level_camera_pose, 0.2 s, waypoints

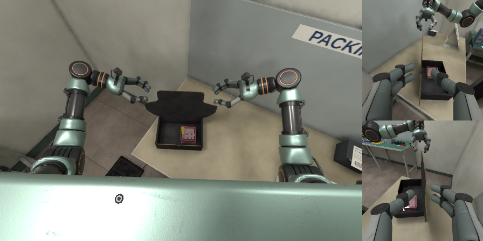R 147 504 379, -87 47 10, 9 -5 99, 32, tips 0 -25 145, 12 24 147, -12 23 147. L -149 516 402, 91 42 -5, -5 0 -100, 32, tips 0 25 145, 12 -24 147, -12 -24 146. Base. Head 2 62. Camera 1593, 0 88 47, 100 0 0
R537626345413547510509495599032t500500500i500500500m500500500 L463629350591542495495500400032t500500500i500500500m500500500 B500500500 E500500

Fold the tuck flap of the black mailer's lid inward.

R537629347409542504505500600032 L463629351591542495495500400032
